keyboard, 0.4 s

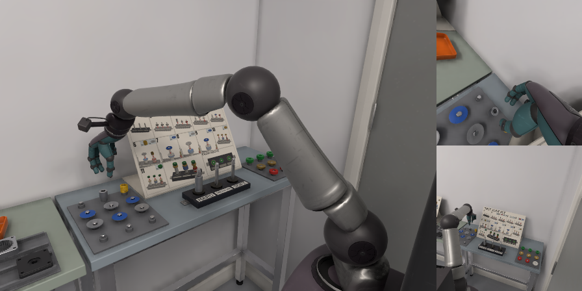R -326 339 751, 1 100 0, -81 1 58, 37, tips 15 21 125, 24 72 125, 6 73 125, -10 40 66, -21 39 60. Base. Camera 428, 1 32 95, 100 -3 0

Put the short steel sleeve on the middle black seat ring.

> a3 f30 s1
